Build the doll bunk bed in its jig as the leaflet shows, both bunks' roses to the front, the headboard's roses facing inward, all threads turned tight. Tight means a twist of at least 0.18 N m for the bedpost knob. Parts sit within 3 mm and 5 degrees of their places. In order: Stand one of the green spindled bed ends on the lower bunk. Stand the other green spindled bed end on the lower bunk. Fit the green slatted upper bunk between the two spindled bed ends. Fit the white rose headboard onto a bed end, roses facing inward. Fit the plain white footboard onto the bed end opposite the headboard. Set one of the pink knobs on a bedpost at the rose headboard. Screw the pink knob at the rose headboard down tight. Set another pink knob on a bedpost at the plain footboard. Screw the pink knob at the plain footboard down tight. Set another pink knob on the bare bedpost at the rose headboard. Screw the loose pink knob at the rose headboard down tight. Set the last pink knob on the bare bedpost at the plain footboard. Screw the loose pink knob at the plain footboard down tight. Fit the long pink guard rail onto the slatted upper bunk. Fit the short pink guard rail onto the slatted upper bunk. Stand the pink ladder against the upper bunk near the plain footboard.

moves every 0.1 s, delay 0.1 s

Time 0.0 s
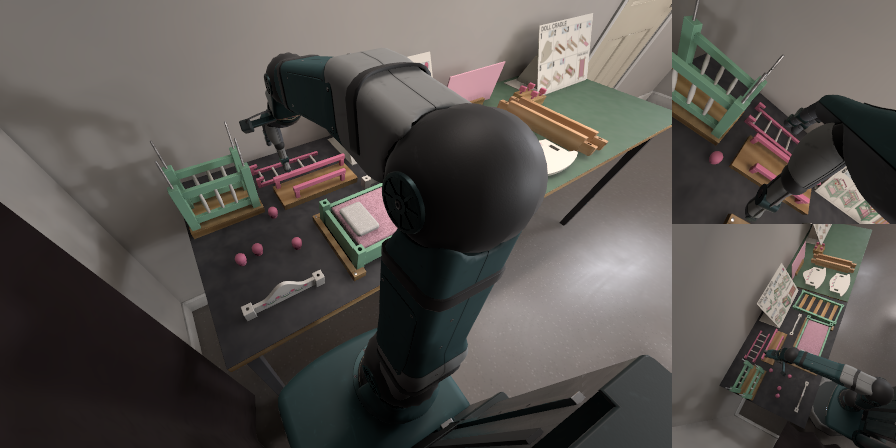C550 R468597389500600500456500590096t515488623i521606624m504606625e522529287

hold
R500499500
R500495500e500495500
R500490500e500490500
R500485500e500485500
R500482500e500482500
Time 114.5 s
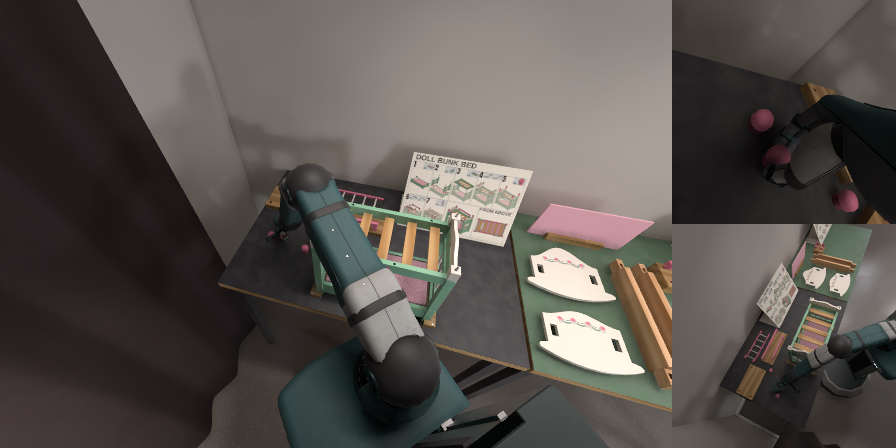C550 R450715419500600500454500589024t515526625i521565626m504564626e489589350

Rt500505499i500497499m500499499
Rt501510497i500495498m500499498
Rt501514496i500492497m500497498
Rm500496498
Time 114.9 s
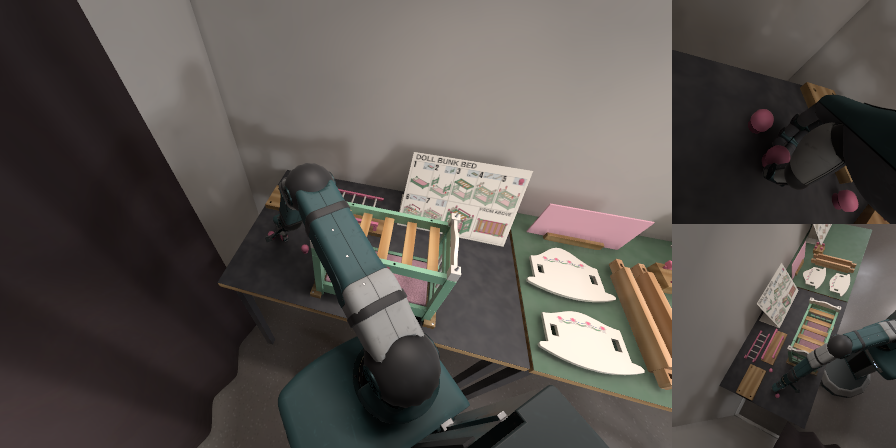C550 R450715419500600500454500589022t515527625i521563626m504563626e489589350

Ri499491497m500495498
Rt501512497
hold
hold
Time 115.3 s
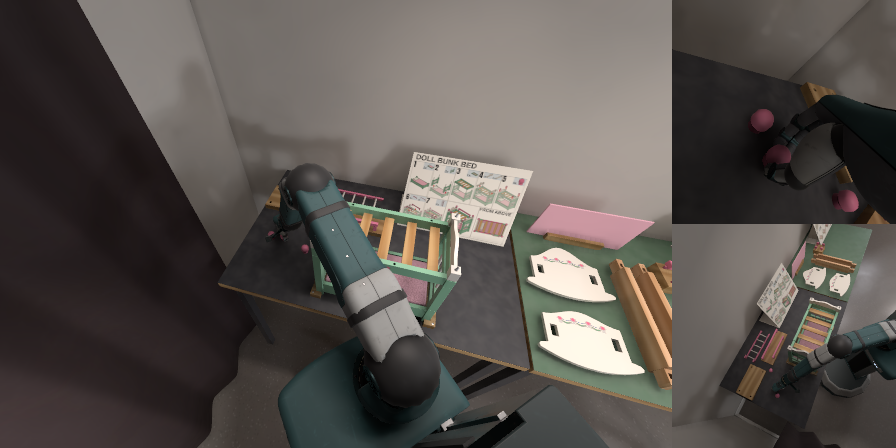C550 R450715419500600500454500589021t515528624i521563625m504562625e489589350

R500492500
R500485500
R500487500
hold
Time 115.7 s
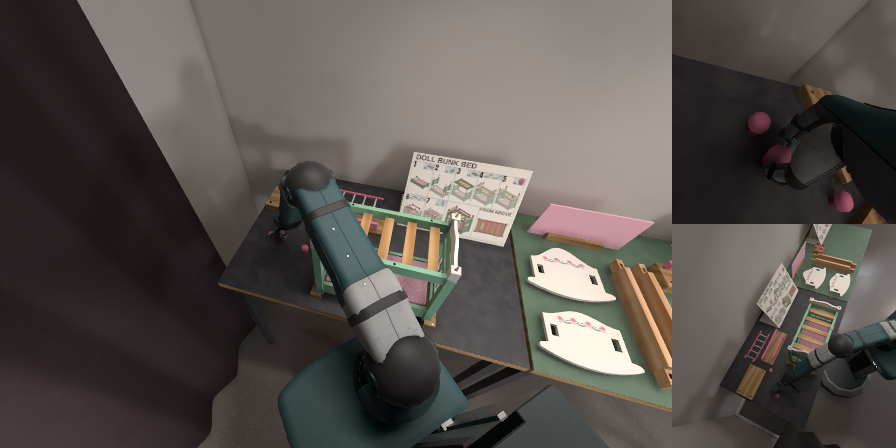C550 R450712418500600500454500589021t515528624i521563625m504562625e489587350

hold
hold
R504485499500501500500
R509469498500502500500
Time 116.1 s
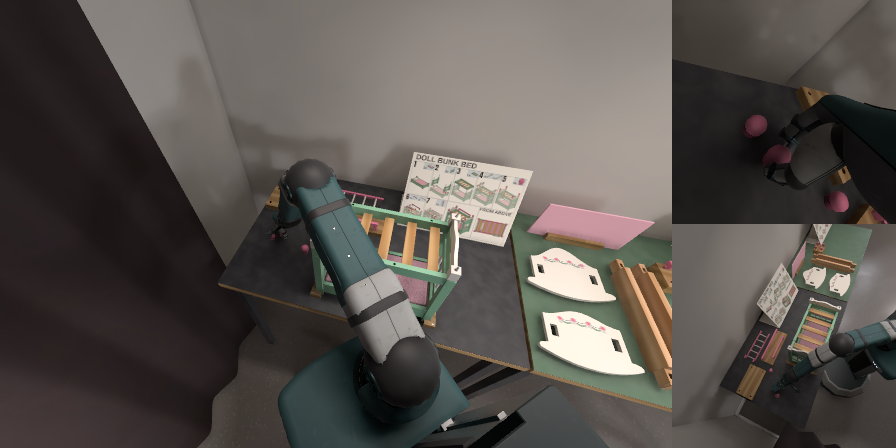C550 R450711418500600500454500589021t515528624i521563625m504562625e490586349

R517454497500503501500
R523446495499505501500
R527442494499506501500
R530441494499506501500
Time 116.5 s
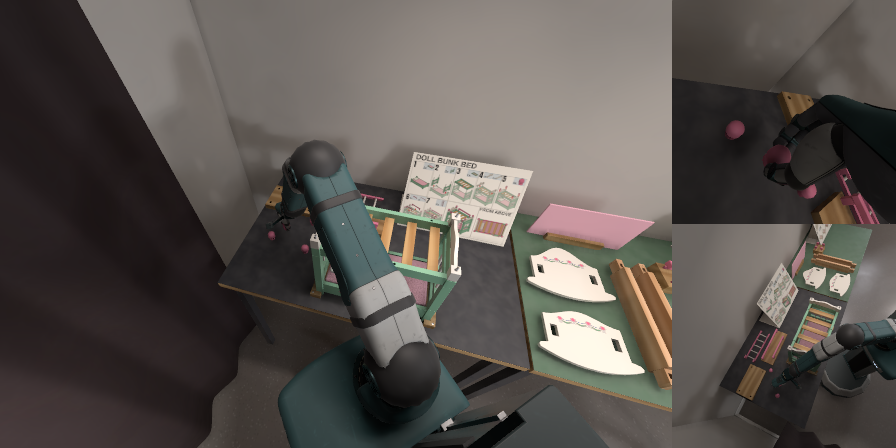C550 R456694417499600500458499591021t515528624i521563625m504562625e495571344

R532441494499506500500
R533442494499506500500
R534442494499507500500
R534442493499507501500
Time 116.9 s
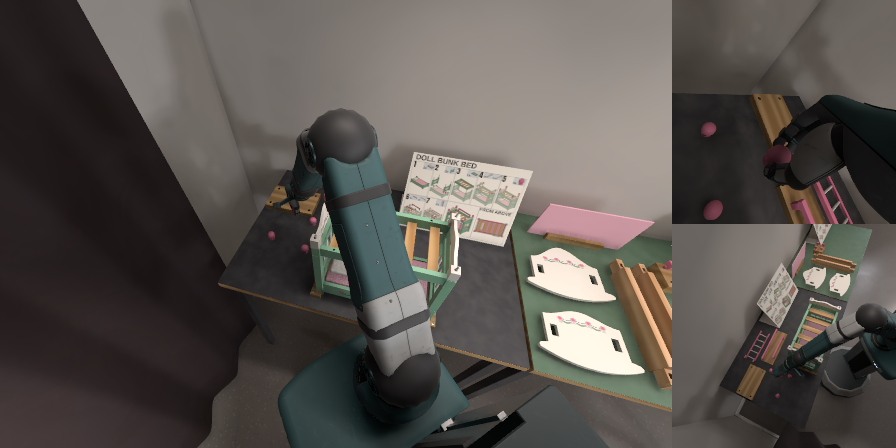C550 R468669414498600500466499594021t515528624i521563625m504562625e505552333

R535442493499507500500
R536444493499507500500
R538446493499507500500
R539450493499506499500
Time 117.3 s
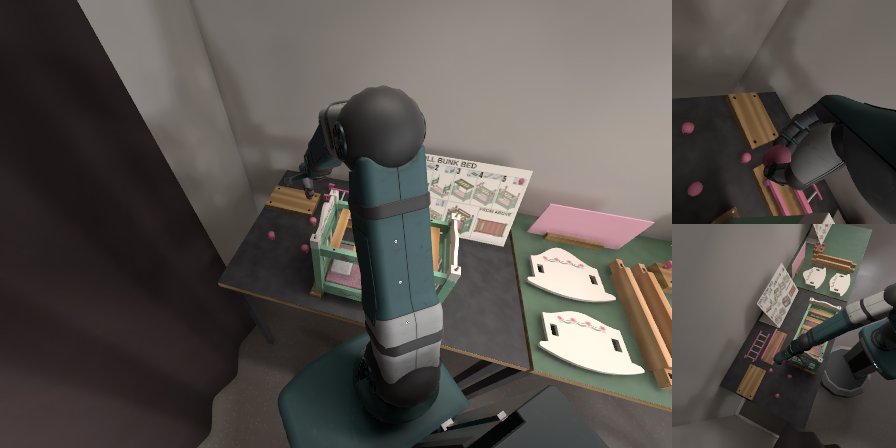C550 R480649412497600500475499597021t515528624i521563625m504562625e515539318

R539462493500505498500
R536477494500504497500
R526494496
R516506497
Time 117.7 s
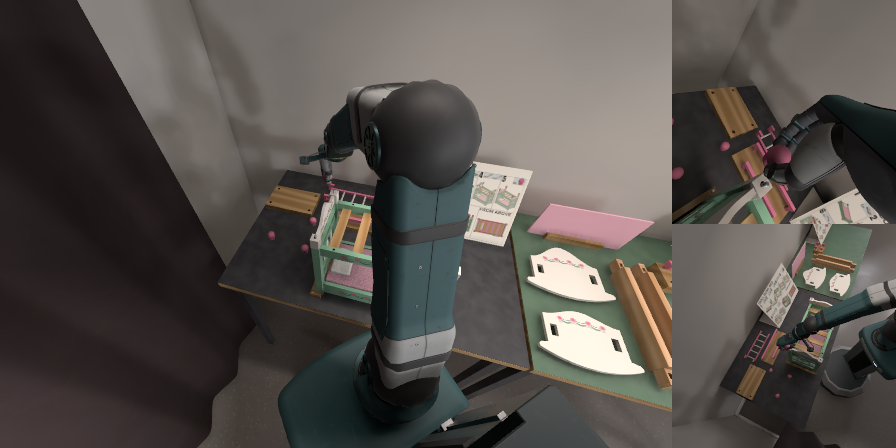C550 R497630408498600500483499599021t515528624i521563625m504562625e521533305

R508507499500500499500
hold
hold
hold
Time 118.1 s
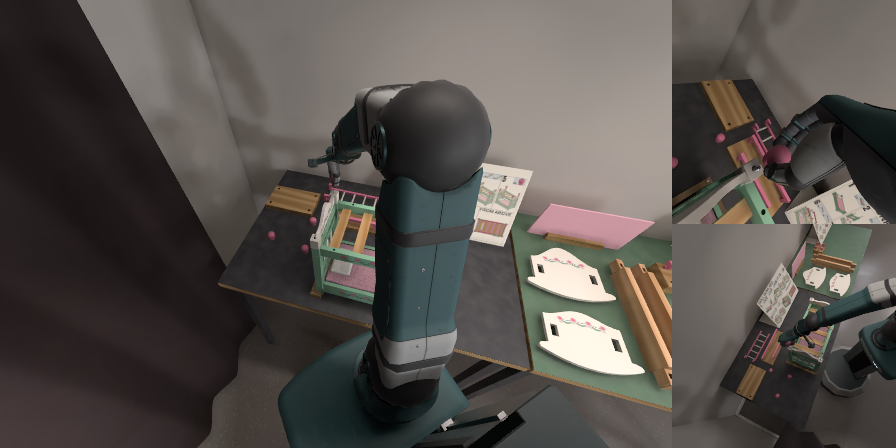C550 R501632407500600500484500599021t515528624i521563625m504562625e522533305

R500502498499501500500
R499504495498501501500
R498504494
R498503494
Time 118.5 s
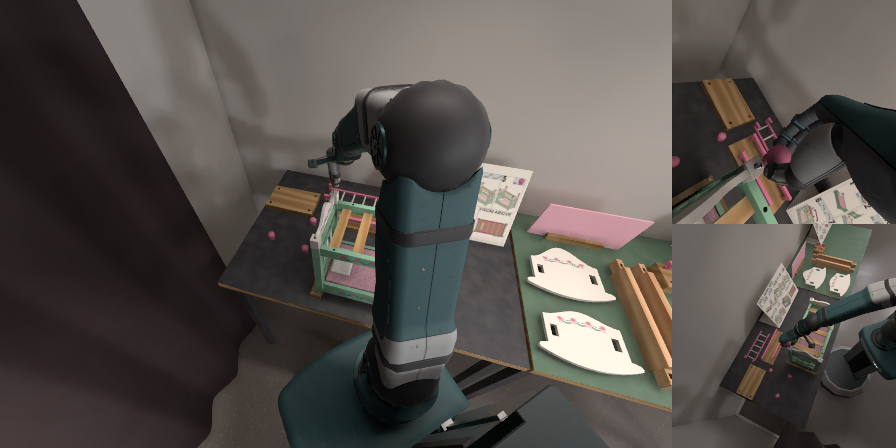C550 R501632406499600499485501599021t515528624i521563625m504562625e522533305

R499502497
R500502499
R500503500
R500503500
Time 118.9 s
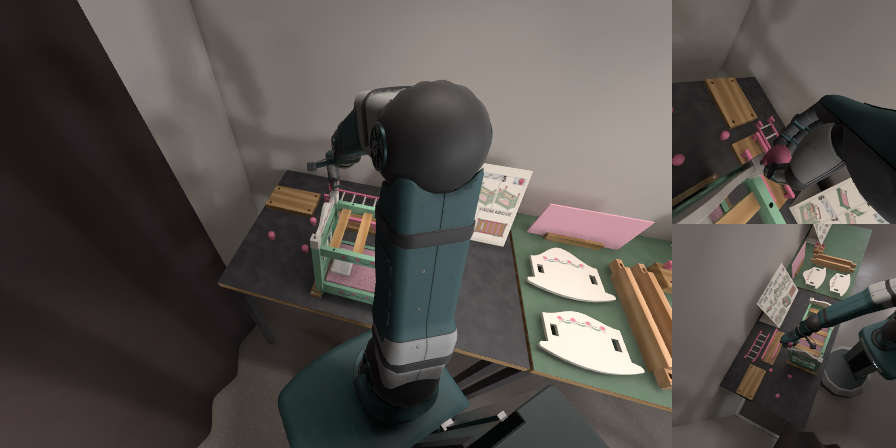C550 R501633405499600499485501599021t515528624i521563625m504562625e522533304

R500502500
R500502500
R500502500
R500502500
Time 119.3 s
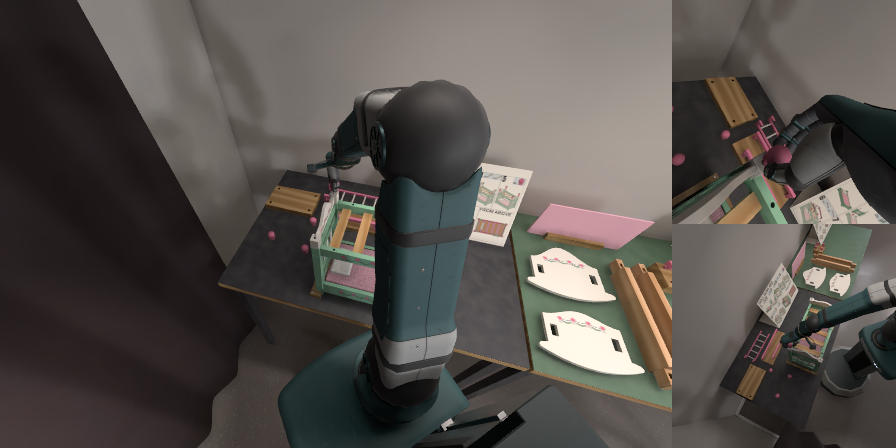C550 R501634405499600498485501599021t515528624i521563625m504562625e522533305

hold
hold
hold
R500501500
R500503500
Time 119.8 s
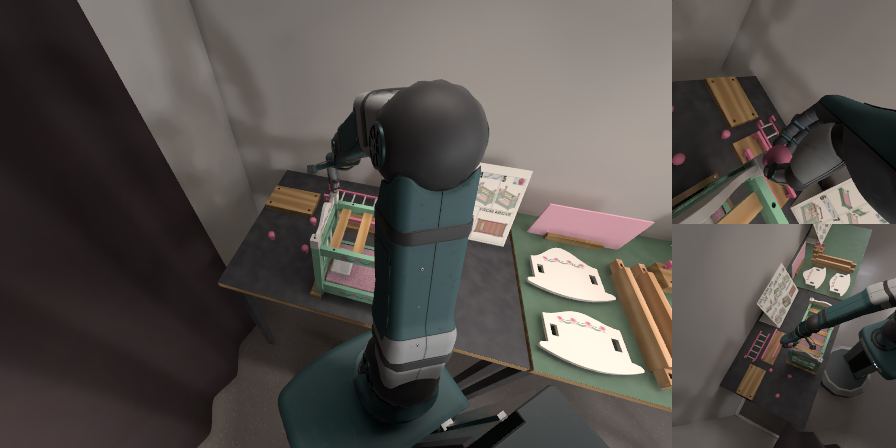C550 R501635405499600498485501599020t515528624i521563625m504562625e522533305

R500503500
R500502500
hold
hold
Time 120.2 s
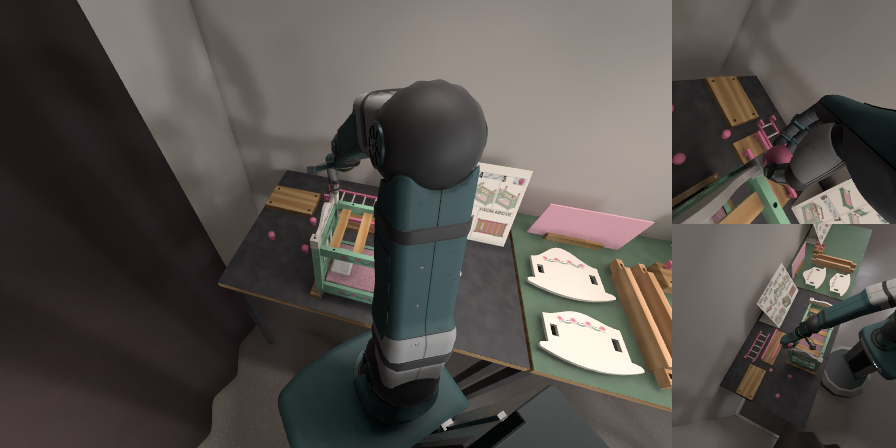C550 R501636405499600498485501599021t515528624i521563625m504562625e522533306

hold
Rt500506499i500495499m500498500
Rt499500500i500499500m500499500
Rt500498500i500502500m500502500
R500500500t500496500i500504500m500504500
